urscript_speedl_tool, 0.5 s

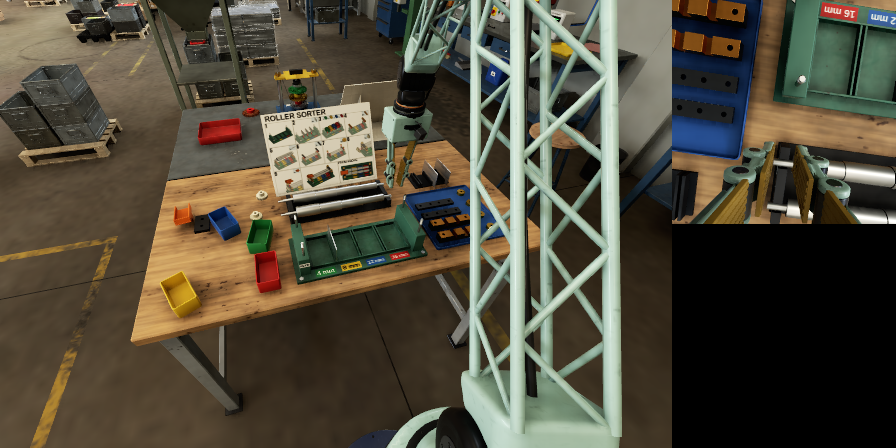R 204 605 821, -1 100 -2, -96 -2 -26, 24. Base. Head -15 45. Camera 738, 0 71 71, 100 0 0

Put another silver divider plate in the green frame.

speedl(in_tool([-0.118, -0.211, -0.004, 0.00, 0.00, 0.00]), a=5)
rq_move(220)
set_base([0.000, 0.000, 0.000])
set_head([0.00, 0.00])
